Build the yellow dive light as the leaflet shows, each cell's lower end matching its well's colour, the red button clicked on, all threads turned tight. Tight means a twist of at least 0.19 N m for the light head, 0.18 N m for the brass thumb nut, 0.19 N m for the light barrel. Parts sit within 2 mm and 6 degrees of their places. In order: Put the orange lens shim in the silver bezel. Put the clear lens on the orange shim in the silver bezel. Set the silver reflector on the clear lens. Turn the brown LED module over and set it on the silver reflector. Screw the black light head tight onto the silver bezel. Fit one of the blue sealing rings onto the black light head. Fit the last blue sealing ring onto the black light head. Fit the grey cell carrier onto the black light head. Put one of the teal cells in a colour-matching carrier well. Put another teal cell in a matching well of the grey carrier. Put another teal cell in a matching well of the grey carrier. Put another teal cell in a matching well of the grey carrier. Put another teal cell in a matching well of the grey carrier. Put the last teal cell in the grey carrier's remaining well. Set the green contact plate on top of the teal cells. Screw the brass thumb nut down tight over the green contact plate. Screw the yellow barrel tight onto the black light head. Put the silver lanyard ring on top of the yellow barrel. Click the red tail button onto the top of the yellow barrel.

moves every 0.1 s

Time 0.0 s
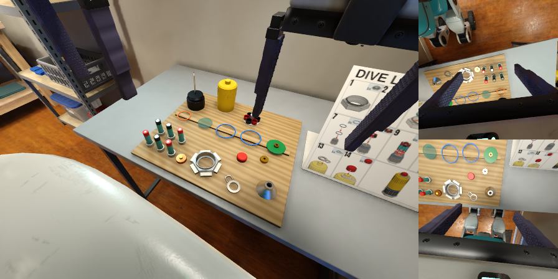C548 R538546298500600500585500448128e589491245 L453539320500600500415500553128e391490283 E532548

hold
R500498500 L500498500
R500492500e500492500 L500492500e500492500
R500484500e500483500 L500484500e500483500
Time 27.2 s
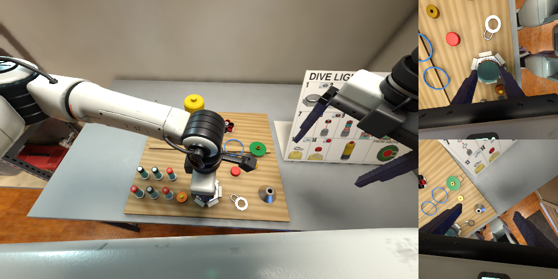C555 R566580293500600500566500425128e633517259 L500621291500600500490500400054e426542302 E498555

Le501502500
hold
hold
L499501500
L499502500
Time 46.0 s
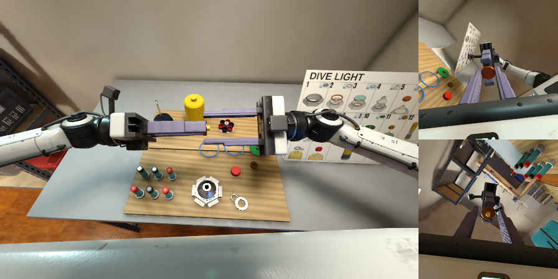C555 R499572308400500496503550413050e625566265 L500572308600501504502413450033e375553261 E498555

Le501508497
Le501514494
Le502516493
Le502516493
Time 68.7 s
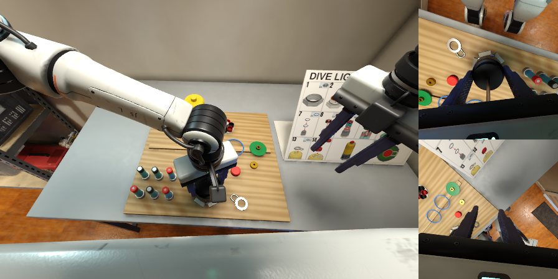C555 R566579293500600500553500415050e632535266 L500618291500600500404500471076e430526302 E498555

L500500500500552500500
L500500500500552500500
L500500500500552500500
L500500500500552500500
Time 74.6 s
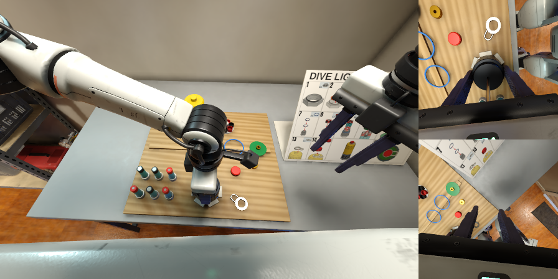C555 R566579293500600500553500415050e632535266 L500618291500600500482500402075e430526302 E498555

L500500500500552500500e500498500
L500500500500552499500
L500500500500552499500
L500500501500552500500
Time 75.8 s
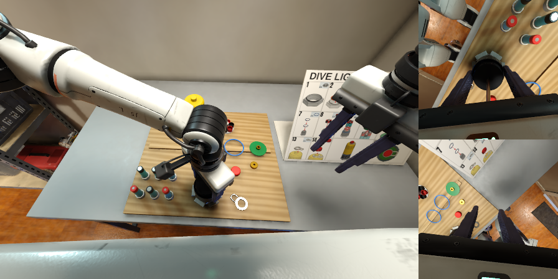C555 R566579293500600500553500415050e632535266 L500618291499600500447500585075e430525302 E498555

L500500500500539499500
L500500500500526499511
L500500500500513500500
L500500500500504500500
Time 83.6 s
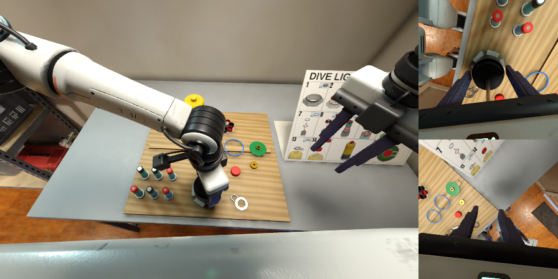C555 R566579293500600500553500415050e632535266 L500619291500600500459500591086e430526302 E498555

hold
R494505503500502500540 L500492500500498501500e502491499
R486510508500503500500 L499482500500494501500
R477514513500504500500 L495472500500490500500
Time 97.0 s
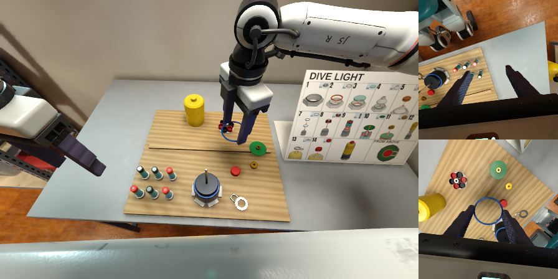C555 R518591320500600500541500409071e591528303 L434579288500600500402500520086e369519250 E498555

R477481463499504500500
R476482461499504500500
R476483461500504500500
R478487464500504500500
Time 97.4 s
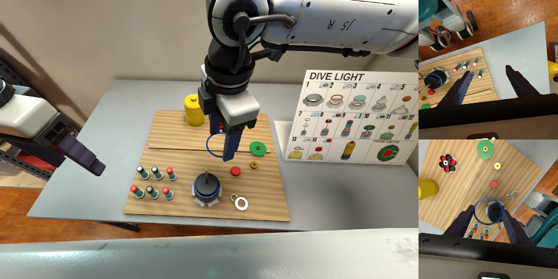C555 R508583303500600501535501406071e582523305 L434579288500600500402500520086e369519250 E498555

R480492467499504500500
R484504474499504501500
R488517482499505501500
R493532490499505500500
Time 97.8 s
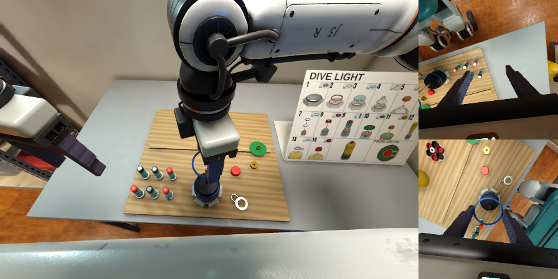C555 R501585292500600500528500404071e574522306 L434579288500600500402500520086e370519250 E498555

R497541497500504500500
R499542499500503501500
R500538499500503501500
R501530500500503501500
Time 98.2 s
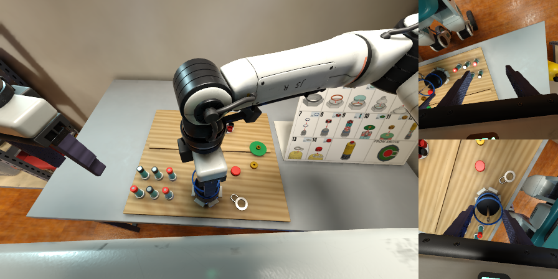C555 R500602291500600500523500403071e573531308 L434579288500600500402500520086e369519250 E498555

R500521501500502500500
R500511501
R500503500
hold
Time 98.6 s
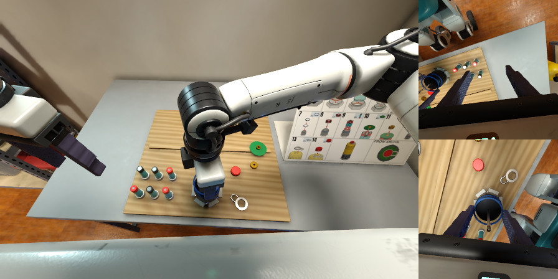C555 R500608291500600500521500402071e573535308 L434579288500600500402500520086e369519250 E498555

hold
R500501500
R500503500
R500505500
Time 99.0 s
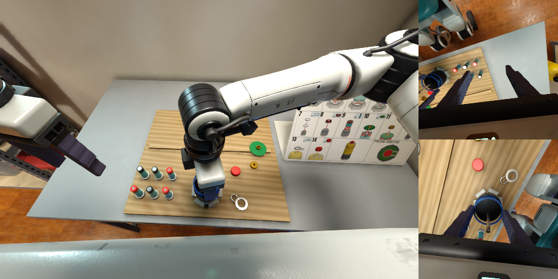C555 R500609291500600500521500402071e573535308 L434579288500600500402500520086e369519250 E498555

R500507500
R500508500
R500508500
R500507500
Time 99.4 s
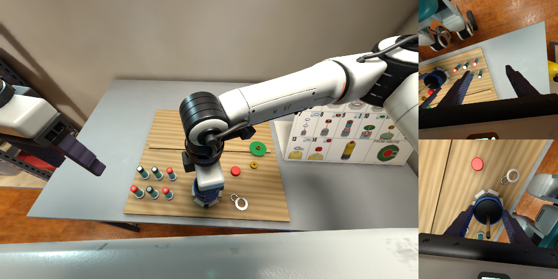C555 R500613291500600500521500402071e572537308 L434579288500600500402500520086e369519250 E498555

R499505500501500501500
R500503500
R500501500
R500500500499500500500
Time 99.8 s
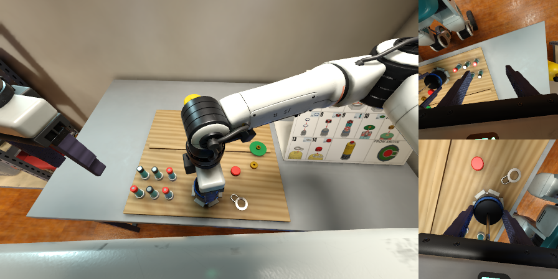C555 R500614291500600500521500402071e573538308 L434579288500600500402500520086e369519250 E498555

hold
hold
R500500500500500500513
hold
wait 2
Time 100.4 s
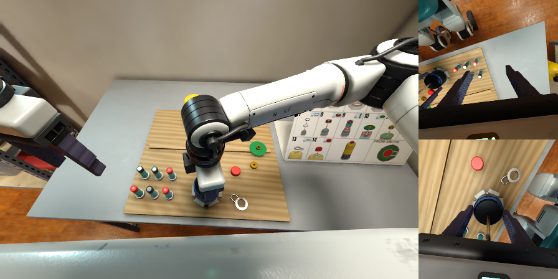C555 R500614291500600500521500402084e573538308 L434579288500600500402500520086e369519250 E498555

hold
hold
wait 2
R500492500
R500482500500499500500
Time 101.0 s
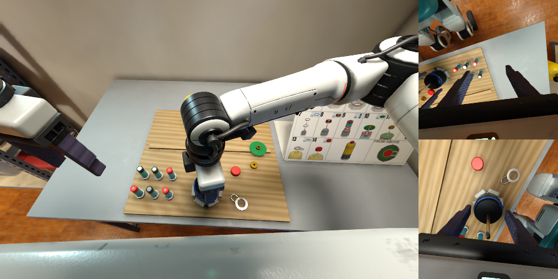C555 R500611291500600500521500402084e573537308 L434579288500600500402500520086e369519250 E498555

R500471500500497500500e501481500
R500462500500496500500e500475499
R500456500500496500500
R500453500500495499500
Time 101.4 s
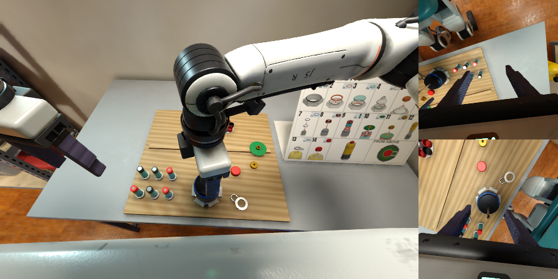C555 R500594291499600500527500404084e574527307 L434579288500600500402500520086e369519250 E498555

R501456504500495499500
R502466508500495500460
R505481517500495500460
R508496525500495500460
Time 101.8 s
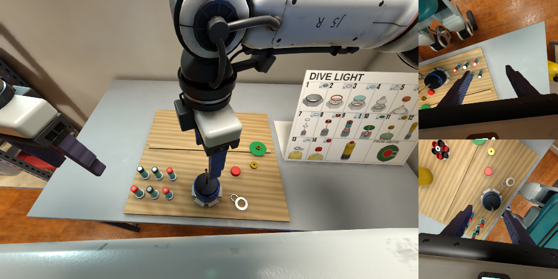C555 R502581296500600500535500406067e575520306 L434579288500600500402500520086e369519250 E498555

R510511533500495500460
R511521539500495499475
R512525541500496499500
R512526541500496500500
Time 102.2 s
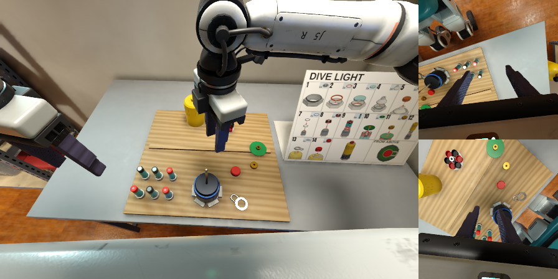C555 R507590313500600499541499409038e580526306 L434579288500600500402500520086e369519250 E498555

R513525542501495500500
R512525542501495500500
R512526541501495500500
R512526541501495500500
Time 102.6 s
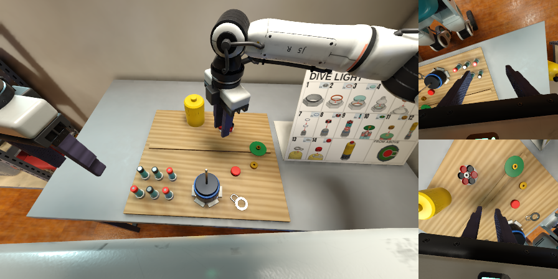C555 R512602332500600499549499413032e582533306 L434579288500600500402500520086e369519250 E498555

R512525541501495500500
R512525541501495500500
R510523539501496501500
R509521534501496500500
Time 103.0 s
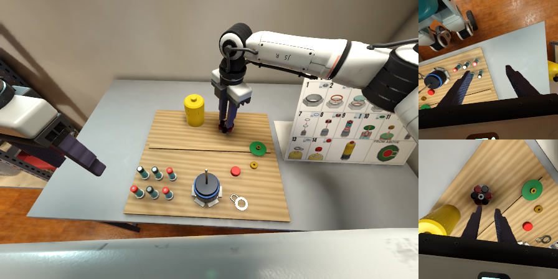C555 R517612349500600499554499416032e579539306 L434579288500600500402500520086e369519250 E498555

R507516526502497500500
R505511518502498500500
R502505510
hold
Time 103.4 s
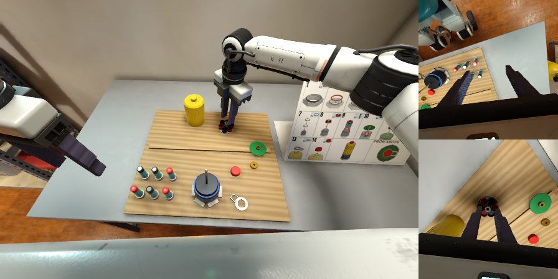C555 R519617356500600500557500418032e576541307 L434579288500600500402500520086e369519250 E498555

hold
R500500500500500500500
hold
hold
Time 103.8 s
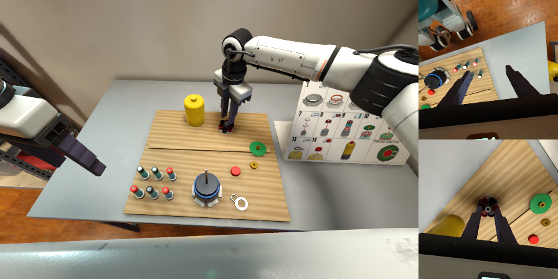C555 R519617356500600500557500418032e575541307 L434579288500600500402500520086e369519250 E498555

R499505500
R499510500
R500514500
R500514500
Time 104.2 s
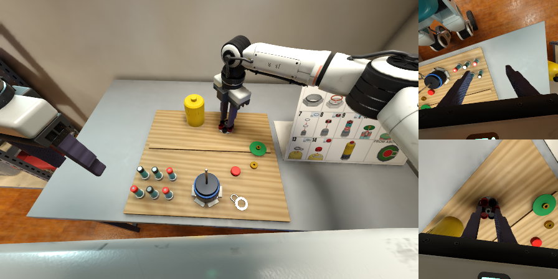C555 R519621356500600500557500418032e575543307 L434579288500600500402500520086e369519250 E498555

R499511500
R499508500
R500504500
hold
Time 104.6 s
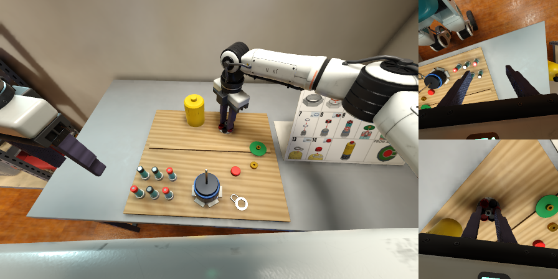C555 R519624356500600500557500418032e574545307 L434579288500600500402500520086e369519250 E498555

R500499500500500500480
hold
R500500500
hold
hold
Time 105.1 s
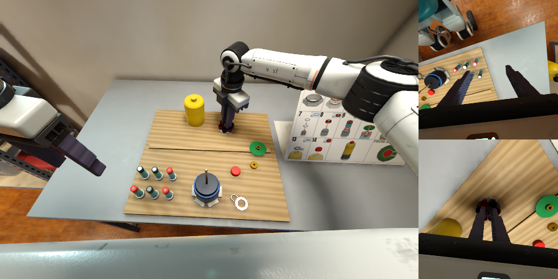C555 R519624356500600500557500418015e574545307 L434579288500600500402500520086e369519250 E498555

hold
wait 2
R500493498500501500500
R499486495
R496478489500502500500
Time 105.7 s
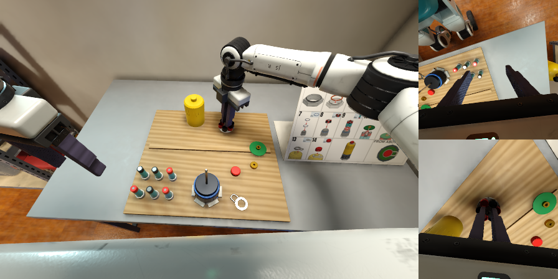C555 R518620354500600500556500417015e575544307 L434579288500600500402500520086e369519250 E498555

R494474481500503500500
R492471473500503500500
R491471467499504500500
R489472464499504500500
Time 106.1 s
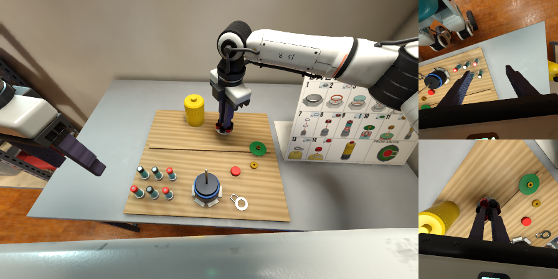C555 R515607342500600501551501414015e581538306 L434579288500600500402500520086e369519250 E498555

R489472463499504500500
R489472462499504500500e503483499
R489472462499504500500
R489472462499504500500
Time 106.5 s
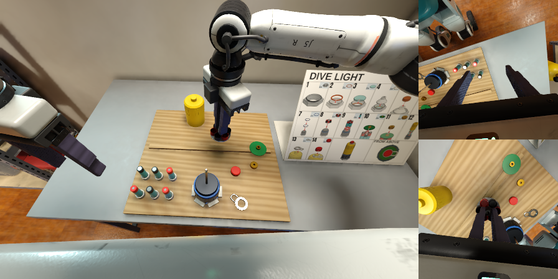C555 R510595325500600501546501411015e583531306 L434579288500600500402500520086e369519250 E498555

R489472462499504500500
R489472461498504500500
R488472462499503500500
R488473462499503500500
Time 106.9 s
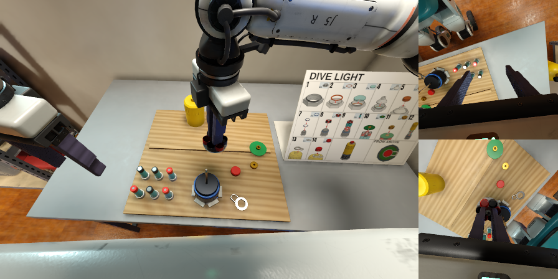C555 R505582308500600501541501409015e580524305 L434579288500600500402500520086e369519250 E498555

R489474462499504500500
R490479466499504500500
R491487471499504500500
R493499478499503500500
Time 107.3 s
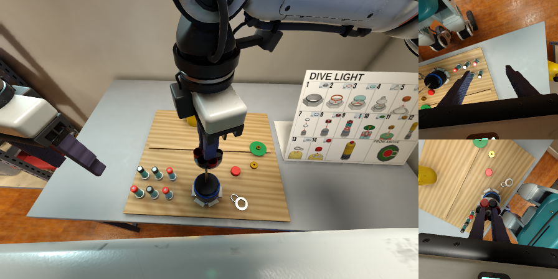C555 R501574294500600501535501406015e575517305 L434579288500600500402500520086e369519250 E498555

R495509485499503500500
R498515492
R499516498500501501500e501503500
R500510500e503502500
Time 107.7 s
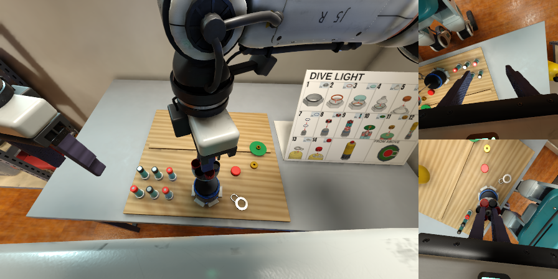C555 R500580291500600500532500405015e573518306 L434579288500600500402500520086e369519250 E498555

hold
hold
hold
R500501500
R500503500500500499500
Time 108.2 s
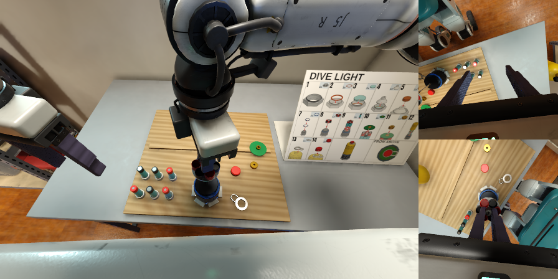C555 R500581291500600500532500405015e574519306 L434579288500600500402500520086e369519250 E498555

R500506500
R500507500
R500506500
R500504500
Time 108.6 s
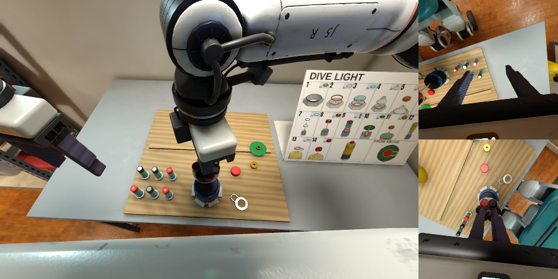C555 R500584291500600500532500405015e573520306 L434579288500600500402500520086e369519250 E498555

R500502500
hold
hold
R500506500
R500514500
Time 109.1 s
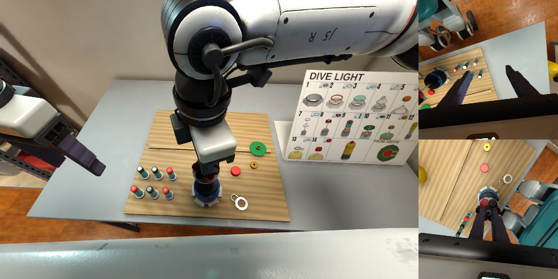C555 R500585291500600500532500405015e573521306 L434579288500600500402500520086e369519250 E498555

R500522500
R500527500
R500528500
R501527500
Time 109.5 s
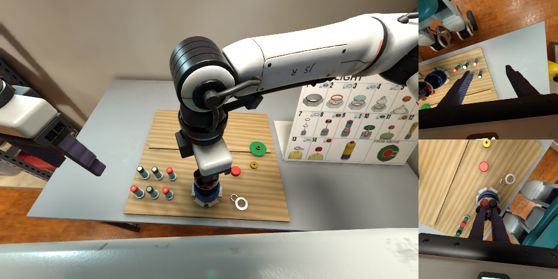C555 R500596291500600500532500405015e573527307 L434579288500600500402500520086e369519250 E498555

R500523500
R500518500
R500512500
R500506501
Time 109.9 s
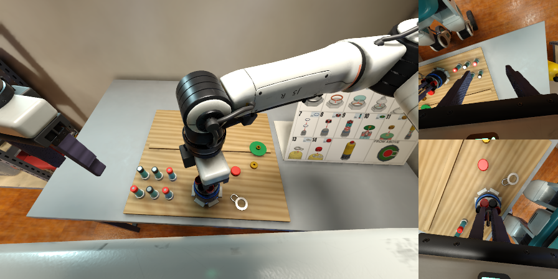C555 R500605291500600500532500405015e573532308 L434579288500600500402500520086e369519250 E498555

R500503500
hold
hold
R500501500500500500510
hold
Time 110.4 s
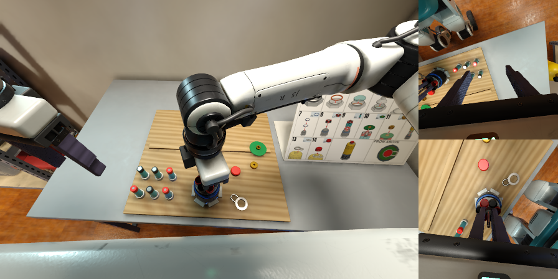C555 R500605291500600500532500405016e573532308 L434579288500600500402500520086e369519250 E498555

hold
hold
hold
hold
R500492500500502500500 L491500500500497500500
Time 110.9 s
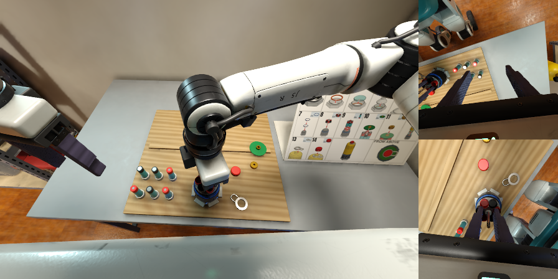C555 R500605291500600500532500405025e573532308 L433579288500600500402500520086e369519250 E498555

R500483500500503500500 L481500500500494500500
R500474500500504500500 L470500499500490500500
R499468500500506500500 L462500498500486501500
R498466499500507500500 L459500498500485501500
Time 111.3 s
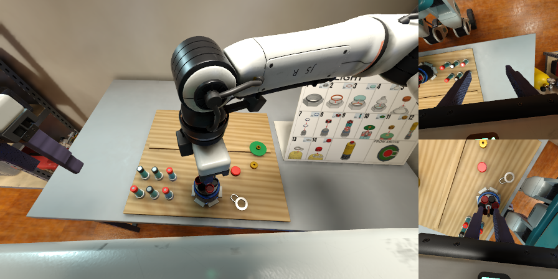C555 R500593291500600500524500403025e573527307 L419579288500600500400500502086e366526239 E498555

R494469498499507500507 L460500499500486500500
R488482498499508499500 L468500499500489500500
R482497498500508499500 L477500499500492501500
R475512497500508500500 L488500500
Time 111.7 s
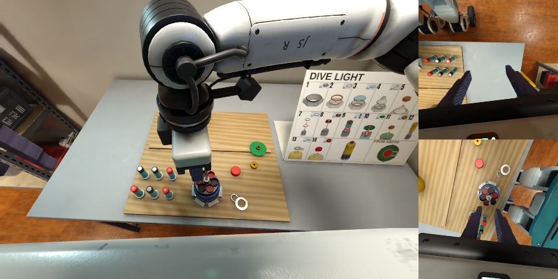C555 R493587290501600500512500401032e568522307 L407579287501600500401501487086e364532229 E498555

R470524496500508500500
R468530496500508500500
R468531496501508501500
R470529495501507501500
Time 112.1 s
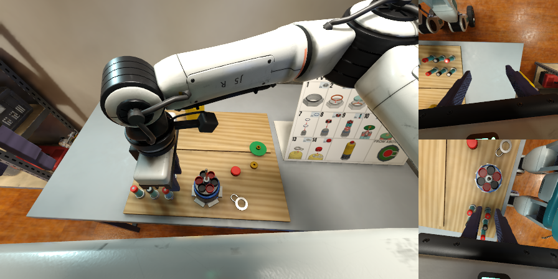C555 R480600288501600500500500400032e553527307 L406579287500600500401500487086e364533228 E498555

R474525496500506501500
R480519498500505501500
R486513498500503501500
R492506499
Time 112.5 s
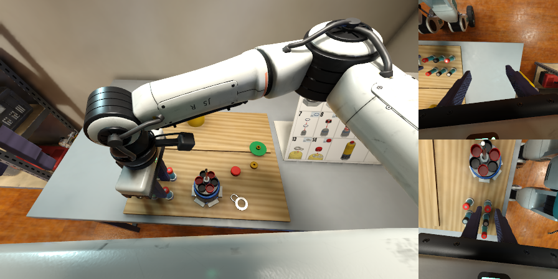C555 R471608287501600499494500400032e544532306 L406579287500600500401500487086e364533229 E498555

hold
hold
hold
R500505500
